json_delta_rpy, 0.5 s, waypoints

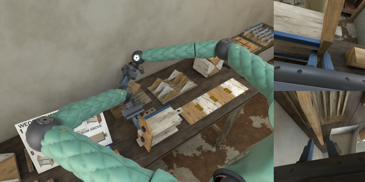R 938 17 156, 1 64 -77, -100 1 0, 32. L 603 94 136, -77 1 -63, 1 100 0, 12. Base. Camera 97 416 1045, 59 -36 -72, -54 -84 -3

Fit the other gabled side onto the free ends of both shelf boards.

{"right": {"position": {"x": 2.3, "y": -1.9, "z": -0.6}}, "left": {"position": {"x": 0.3, "y": -0.3, "z": -0.7}, "rotation": {"roll": -0.6, "pitch": -0.3, "yaw": 0.1}, "grip": 0.00}}
